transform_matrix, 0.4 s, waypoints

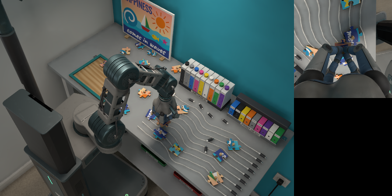R 309 -244 70, 0 -1 -100, -35 94 -1, 6, tips 0 -13 157, 13 0 157, 0 13 157, -13 0 157. Base. Camera -429 -682 1270, 51 37 -77, 60 -80 1
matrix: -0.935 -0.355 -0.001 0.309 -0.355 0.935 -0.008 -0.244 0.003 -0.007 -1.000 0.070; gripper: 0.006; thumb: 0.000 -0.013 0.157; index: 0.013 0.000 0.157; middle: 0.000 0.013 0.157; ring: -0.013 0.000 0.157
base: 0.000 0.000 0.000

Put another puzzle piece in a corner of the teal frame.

matrix: -0.901 -0.433 0.000 0.352 -0.433 0.901 0.000 -0.090 0.000 0.000 -1.000 0.070; gripper: 0.000; thumb: 0.000 -0.002 0.151; index: -0.003 0.000 0.148; middle: 0.000 -0.003 0.148; ring: 0.001 0.000 0.149
